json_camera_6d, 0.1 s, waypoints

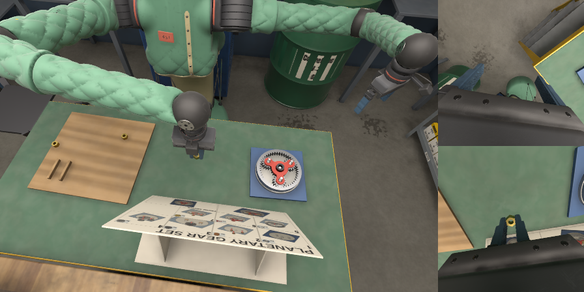R -68 25 726, -2 50 86, 99 10 -4, 18. L 512 -143 807, -2 50 87, -88 40 -25, 110. Camera 746, 2 -50 -86
{"right": {"position": [-0.068, 0.025, 0.726], "rotation": [0.108, -0.859, 0.501, 0.994, 0.104, -0.036], "gripper": 0.018}, "left": {"position": [0.512, -0.143, 0.807], "rotation": [0.468, 0.769, -0.436, -0.883, 0.399, -0.246], "gripper": 0.110}}

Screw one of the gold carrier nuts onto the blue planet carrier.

{"right": {"position": [0.010, 0.039, 0.719], "rotation": [-0.104, -0.861, 0.498, 0.995, -0.082, 0.065], "gripper": 0.000}, "left": {"position": [0.512, -0.144, 0.807], "rotation": [0.462, 0.770, -0.440, -0.887, 0.395, -0.240], "gripper": 0.110}}
